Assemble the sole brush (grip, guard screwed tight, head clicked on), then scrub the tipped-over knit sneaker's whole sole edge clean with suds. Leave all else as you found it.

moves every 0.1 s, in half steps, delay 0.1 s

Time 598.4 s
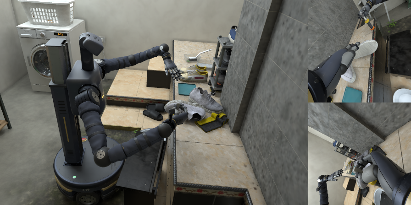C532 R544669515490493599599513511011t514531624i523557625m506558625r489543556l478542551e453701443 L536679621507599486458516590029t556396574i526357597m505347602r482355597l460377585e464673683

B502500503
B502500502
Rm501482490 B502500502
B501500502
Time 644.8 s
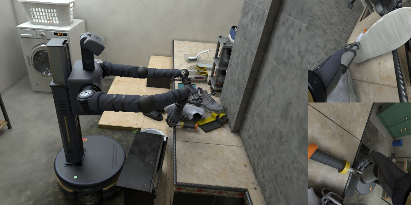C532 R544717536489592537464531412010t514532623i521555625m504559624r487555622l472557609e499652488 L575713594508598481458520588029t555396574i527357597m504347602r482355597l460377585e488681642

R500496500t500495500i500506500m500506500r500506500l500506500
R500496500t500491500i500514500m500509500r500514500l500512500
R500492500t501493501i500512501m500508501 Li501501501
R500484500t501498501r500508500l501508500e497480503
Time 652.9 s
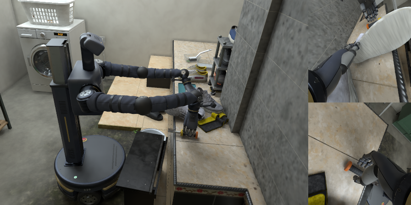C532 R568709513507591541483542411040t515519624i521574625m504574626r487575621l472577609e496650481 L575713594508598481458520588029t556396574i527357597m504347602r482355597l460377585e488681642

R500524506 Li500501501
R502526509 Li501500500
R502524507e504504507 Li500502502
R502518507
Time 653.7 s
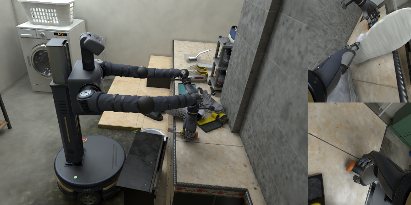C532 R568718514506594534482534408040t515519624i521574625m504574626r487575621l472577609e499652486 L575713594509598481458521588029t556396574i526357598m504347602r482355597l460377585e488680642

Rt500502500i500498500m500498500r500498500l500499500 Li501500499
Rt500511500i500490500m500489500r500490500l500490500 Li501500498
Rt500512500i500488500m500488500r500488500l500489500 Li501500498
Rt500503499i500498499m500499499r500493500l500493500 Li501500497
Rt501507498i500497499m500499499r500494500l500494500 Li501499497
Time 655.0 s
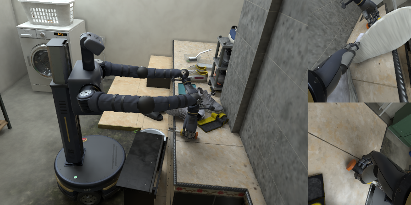C532 R568718515506594534482534408020t516530624i521565625m504565625r488563621l472563609e499652486 L575713594508598482458520589029t556396574i527357596m504347602r482355597l460377585e488680642

R498498499498496499500
R498498501498490499500 Li500500501
R499498502496480501500
R499498502494468500500
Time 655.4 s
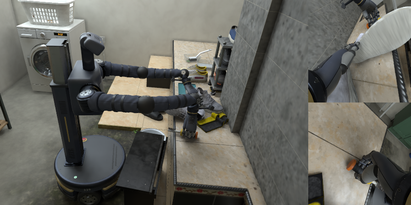C532 R568718515505594533486534407020t516530624i521566625m504565625r488563621l472563609e499652486 L575713594508598481458520589030t556396574i527356596m504347602r482355597l460377585e488680642

R499498502492456500500
R498498501490450499500
R497498503490446499500
R497498503490446497500e490484483
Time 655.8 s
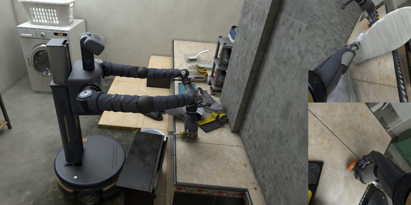C532 R568717515496596527515528405020t516530624i521566625m504565625r488563621l472563609e498651484 L575713594508598481458520588030t556396574i527355596m504347602r482355597l460377585e488680642

R497500503491446495500
R497500503491446495500 Li500501501
R497498503491446493500t499510497i500493498r500499500
R495498503491446493500
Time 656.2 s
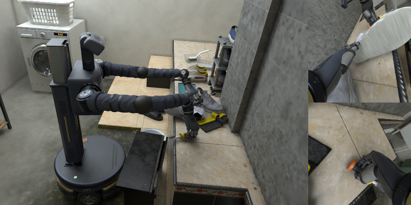C532 R567717515489598517553520418020t516530624i521566625m504565625r488563621l472563609e495648480 L575713594508598481458520588030t556396574i527356596m504347602r482355597l460377585e488680642

R495500503491446493500e482490470 Li500501500
R495500503494446492500 Li500502501
R495498503496446491500 Li500501499
R495500503496448491500 Li500501500
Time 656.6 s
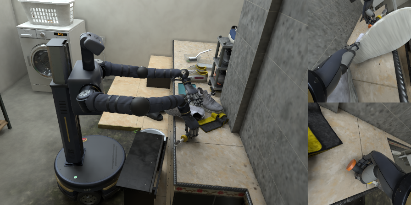C532 R566717516490599506583512445020t515530624i521565625m504565625r488563622l472563609e492647473 L575713594509598481458521588029t556396574i526357597m504347602r482355597l460377585e488680642

R495500503496448491500 Li501500498
R493500502497446489500e474504461 Li501499497
R493500502499446489500 Lt499500500i501498496
R494498500501446490500 Li501498495
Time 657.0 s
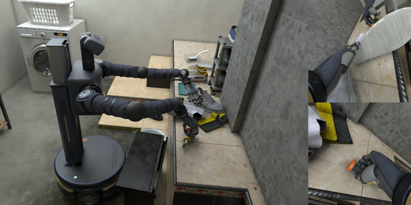C532 R565717516496600500598504483020t515530624i521565625m504565625r488563622l472563609e487648464 L575713594509598481458521588029t556396574i526357597m504347602r482355597l460377585e488680642

R494500500501446490500 Li501497494
R494500500503446490500 Li501498495
R494500500505446491500e475512470 Lt498499500i501497493
R494500498505446491500
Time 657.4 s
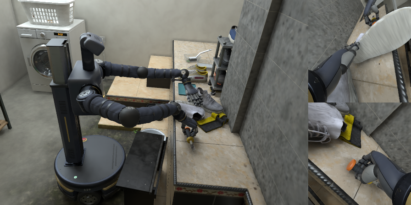C532 R564717516503600500597496524020t515530624i521565625m504565625r488563622l472563609e481652456 L575713594508598481458521588030t555396574i527355595m504347602r482355597l460377585e488681642

R494500498505446491500 Lt501500500i500499497
R494500498507446491500 Li500501503
R496500499507444491500 Li499505508
R496500499506444493500 Li499503505
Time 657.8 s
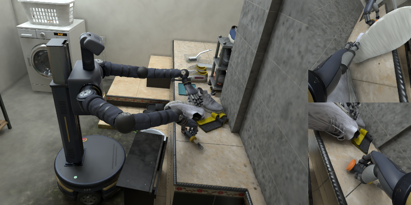C532 R562717516509599507579489560020t515530624i521565625m504565625r488563622l472563609e477656451 L575714594508598482458520589031t555396574i528352591m504347602r482355597l460377585e488680642

R496500499505444495500 Lt501500500i499503503
R496500499505444497500
R496500501502448499500 Lt501501500i500501502
R498500501501454498500 Lt499500500i500501502
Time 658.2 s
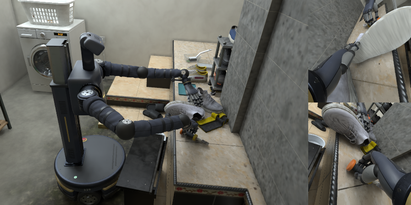C532 R562717516508599515548483586020t515530624i521565625m504565625r488563622l472563609e479666452 L575713594508598482458520589030t557396574i526356596m504347602r482355597l460377585e488680642

R498500501501464498500e523504523 Li501501502
R498500501500478500500 Li501500500
R500500500500490500500 Li501500500
R500500500500496500500 Lt501500500i501501501
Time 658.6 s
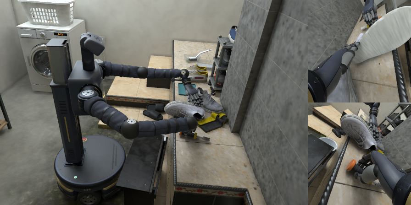C532 R561717516504598517523482596020t515530624i521565625m504565625r488563622l472563609e483668457 L575713594508598482458520588030t556396574i527355596m504347602r482355597l460377585e488681642

Lt501500500i501502501
Lt499500500i501501500
Lt499500500i501501501
Li501500499
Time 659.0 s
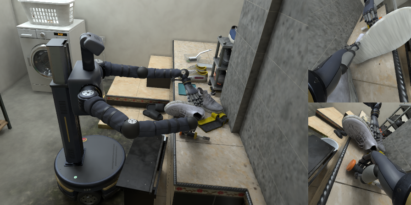C532 R561717516504598517521482596020t515530624i521565625m504565625r488563622l472563609e484668457 L575713594509598481458521588029t557396574i527357598m504347602r482355597l460377585e488681642

Ri500494499m500499500 Li501500499
Rt500504499i500497499r500499500 Lt499499500i501500499
Rt500499500i500501500m500501500r500501500 Li501500498
Rt500498500i500502500m500502500r500502500l500502500 Lt498499500i501500497
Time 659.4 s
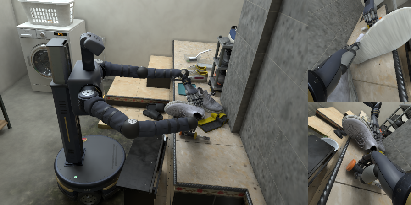C532 R561717516504598517522482596021t515530624i521566625m504565625r488564622l472563609e484668457 L575713594509598481458521588029t556396574i527357598m504347602r482355597l460377585e488681642

Rt500497500i500503500m500503500r500503500l500504500 Li501499496
Rt500496500i500504500m500504500r500504500l500505500 Lt499500500i501498495
Rt500493500i500506500m500506500r500510500l500511500 Li501500497
Rt500494500m500505500r500508500l500511500 Li500501503
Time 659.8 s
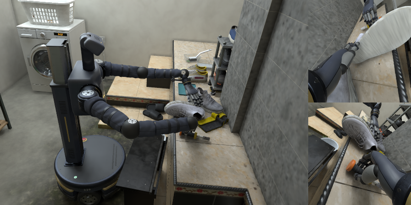C532 R561717516504598517522482596028t515526624i521569625m504568625r488567622l472566609e484668457 L575714594508598481458520588029t555396574i527356594m504347602r482355597l460377585e488681642

Ri500503500m500504500 Lt501500500
Rt500498500 Li499501504
Rt500498500i500501500r500501500 Li499501501
R500498500t500496500i500503500m500503500r500503500l501502500 Li499501501
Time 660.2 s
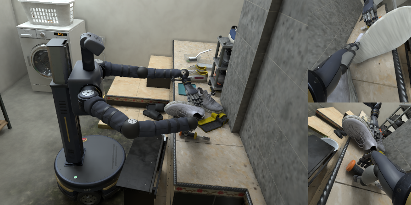C532 R561717516504598517522482596038t515520624i521574625m504574625r488575622l472577609e484668457 L575713594508598482458520589029t556396574i527356596m504347602r482355597l460377585e488681642

R500494500 Lt501501500i499501501
R499486498l500502500
R497478495t500498500i500502500m500502500r500502500l500502500 Lt499500500
R490466497t500492500i500508500m500508500r500508500l500505500 Lt499500500
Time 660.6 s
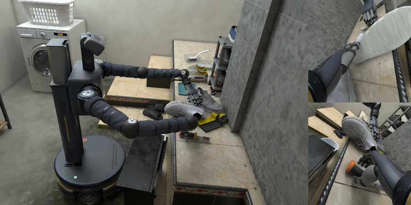C532 R561716516504598517522482596045t515517624i521576625m504577625r488577622l473579610e484667457 L575713594508598482458520589030t556396574i527356596m504347602r482355597l460377585e488681642

R479456500l501505500
R472448504l500505500 Li499501502
R467448507l500503500
R472456504
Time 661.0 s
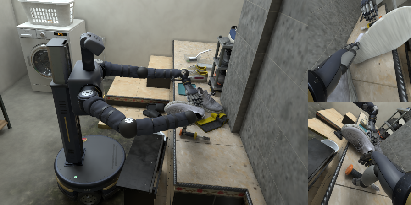C532 R557707516504598517522482596059t515510624i521584625m504584625r488585622l473585610e481664454 L575713594508598482458520589030t555396574i527356596m504347602r482355597l460377585e488681642

R480470503499500502500 Li500503503
R489486503 Li500504504
R496496501 Li501503503
Lt498499500i501500500
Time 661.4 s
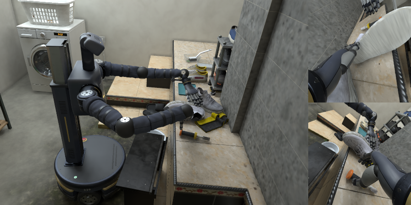C532 R552700517504599517522483596060t515509624i521584625m504585625r488585622l473587610e478662451 L575713594508598481458520588029t555396574i526357598m504347602r482355597l460377585e488681642

Li501500500
hold
Li501501500
Lt499500501
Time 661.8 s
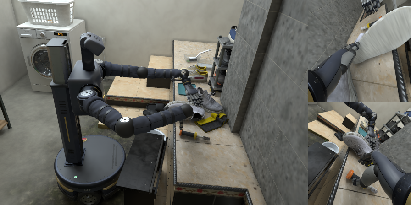C532 R552700517504599517522483596060t515509624i521584625m504585625r488585622l473586610e478661451 L575713594508598481458520588029t554396574i527356596m504347602r482355597l460377585e488681642

Rt500499500i500502500
Rt500494501i501508501m501505501r500490497l500498500 Lt500500501
Rt500486501i502514501m501512501r501471486l503477498 Lt501500500i500500501
Rt500482499i502514500m502518500r502458463l506456481 Lt502501500
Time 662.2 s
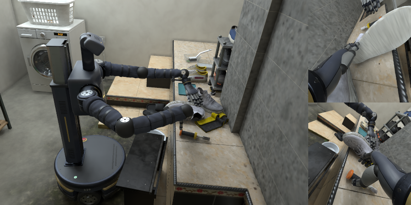C532 R552700517504599517522483596069t515505625i522590626m504587626r488579620l473584610e478662451 L575713594508598482458520588029t554396575i527357596m504347602r482355597l460377585e488681642

Rt500486498i502512498m502516499r502469455l506458461 Lt502501500i500501502
Ri501507498r501486462l501477457 Lt501500500i500502502
Rl501496471
Rr500499493l501501490
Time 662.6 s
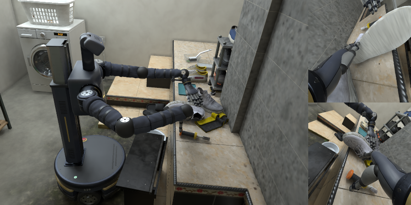C532 R552700517504599517522483596096t515489623i524605624m506605625r490541571l478537568e478662451 L575713594508598482458520588030t556396575i527356597m504347602r482355597l460377585e488681642

Ri500501500m500501500l501501496 Lt501500500
Rr501500498l500501497 Lt499500500
Rl500501497
Rr500500499 Lt500500499
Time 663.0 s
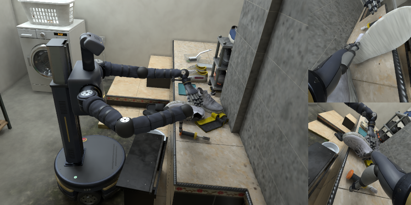C532 R552700517504599517522483596096t515488623i524606624m506606625r490540566l478539560e478662451 L575713594508598482458520588029t556396575i527357597m504347602r482355597l460377585e488681642

R498500501499500496500t500512501i500492501m500491500 Lt500499500i500501502
R495500503496500491500t500516501i500488501m500488500
R489500503492502483500t500514500i500487500m500488500e476490481
R479502507489504472500t500512500i500489500m500488500e465488471 Lt500501500i501500500
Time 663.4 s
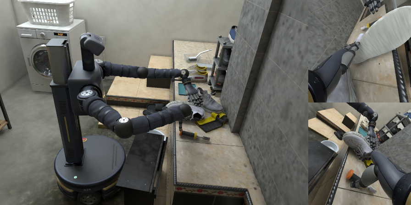C532 R552700517508599515521484596080t515501624i524596625m506597625r490540566l478539559e477661450 L575713594508598481458520588029t556396574i527356597m504347602r482355597l460377585e488681642

R473504507487506465500t500507500i500490500m500488500 Lt500501500i500501501
R473506509488504463500i500494500m500495500 Lt501500500
R473506509486504461500t500501500i500499500 Li500501500
R472506511486506461500t500506500i500499500m500499500r500500499 Li501501501
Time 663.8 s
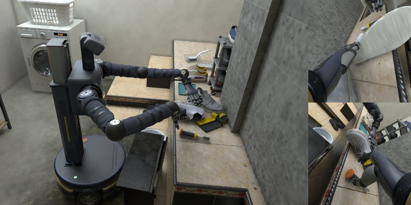C532 R547701518534594505521487597061t515510624i524585625m506586625r490540566l478539559e468660444 L575713594508598481458520588030t556396574i527356597m504347602r482355597l460377585e488680642

R472508511486506461500t500501500i500498500m500497500r500501500 Lt499500500i501502502
R475510507486504461500t500504500i500497500
R479512507484504460500t500498500i500499500r500500501 Li500502502
R481514507484504460500t500498500
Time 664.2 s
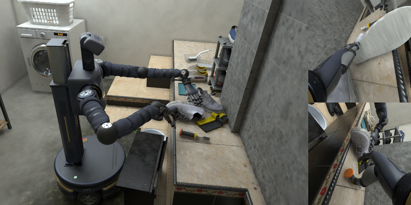C532 R543702520560579494522491597055t515513624i524583625m506583625r490541566l478539559e460661439 L575713594508598481458520588029t555396574i527357597m504347602r482355597l460377585e488680642

R485516508484504460500
R488520507486504461500 Lt499500500
R492524506486506461500 Lt500499500
R496528505485506458500
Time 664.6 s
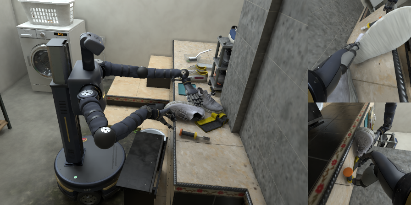C532 R540706521580557484523495597057t515511624i524583625m506583625r490540566l478539559e457666437 L575713594508598481458520588029t555396574i527357597m504347602r482355597l460377585e488680642

R502532507485504458500 Lt499500500
R507536506485504458500 Lt500500501
R510538503485506458500e524542517
R512540503484504460500 Lt499499500
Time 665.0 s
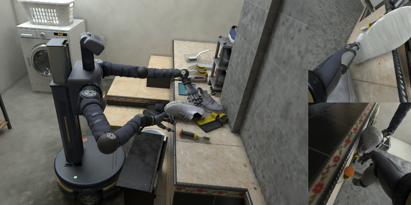C532 R541712522593529476526498597058t515511624i524583625m506583625r490540566l478539559e460675439 L575713594508598481458520588029t555396574i527357597m504347602r482355597l460377585e488680642

R513532504487504465500 Lt501500500
R515522500492502477500
R515510498495500488500 Lt502501500
R513502498
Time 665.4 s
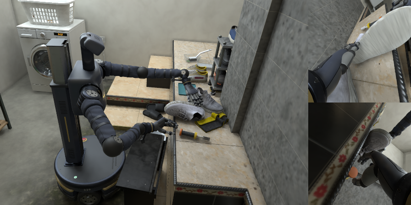C532 R544718522596506472528500596058t515511624i524583625m506583625r490540566l478539559e464683443 L575713594508598481458520588029t556396574i527357597m504347602r482355597l460377585e488680642

R509500498 Lt501500500
hold
Lt499500500
hold
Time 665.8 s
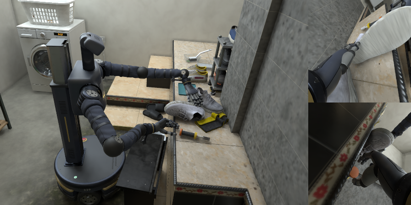C532 R546718522596505472528500596058t515511624i524583625m506583625r490540566l478539559e465683443 L575713594508598481458520588029t557396574i527357597m504347602r482355597l460377585e488680642

Lt497499500
Lt494498500
Lt498499500
R501500498 Lt502501500
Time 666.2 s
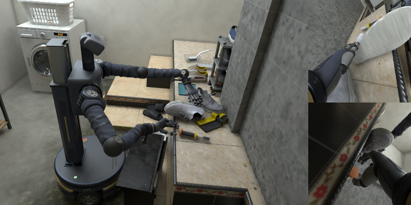C532 R546718522596505472528500596058t515511624i524583625m506583625r490540566l478539559e465683443 L575713594508598481458520588028t552395574i527357597m504347602r482355597l460377585e488680642

R503498497 Lt503501500
R509498496500502500500 Lt503501500
R516496494501502502500
R521498493
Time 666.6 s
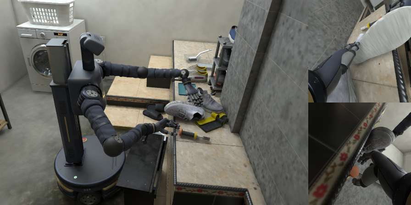C532 R547717521596506472528500596058t515511624i524583625m506583625r490540566l478539559e465683443 L575713594508598481458520588029t556396574i527357597m504347602r482355597l460377585e488680642

R526500491 Lt501500500
R529500492
R530500490
R529500492 Lt502501500i500501502
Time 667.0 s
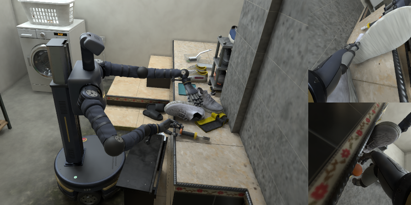C532 R553717519596507472528500596058t515511624i524583625m506583625r490540566l478539559e466683443 L575713594508598481458520588029t556396574i527357597m504347602r482355597l460377585e488680642

R529500492 Lt501500500
R532500490 Lt499500500
R532500490e511492505
R527500491 Li500502502
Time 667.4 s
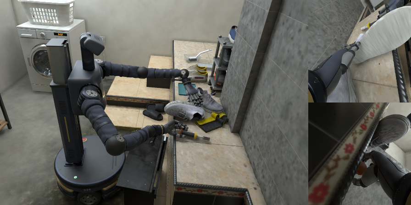C532 R560717517596507472529500596058t515511624i524583625m506583625r490540566l478539559e467683444 L575713594508598481458520588030t557397574i527356597m504347602r482355597l460377585e488680642

R523502492499502502500
R519504493501504504500 Lt497499500
R514504496501506504500 Lt499500500i501500500
R509504496501506504500 Lt501500500i501500501
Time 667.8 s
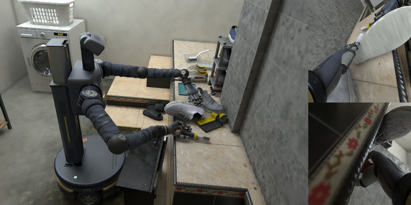C532 R564718516595509470530500595058t515511624i524583625m506583625r490540566l478539559e469682446 L575713594508598481458520588029t554396574i527357597m504347602r482355597l460377585e488680642

R505504497501504504500
R502502499 Lt501500500
Li500504505
Li500501500
Li500504504
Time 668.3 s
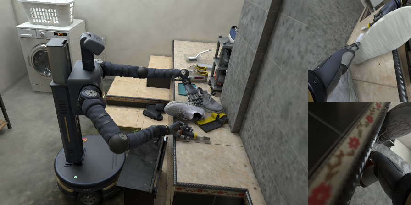C532 R566719515594511467533500594058t515511624i524583625m506583625r490540566l478539559e470682447 L575713594509598481458521588029t556396574i527357598m504347602r482355597l460377585e488680642

Li500500499
Li501499498
hold
Rt500505500i500495500m500495500 Li501499497
R502500501 Li501499497
Rt500505500i500495500m500495500 Li501499497
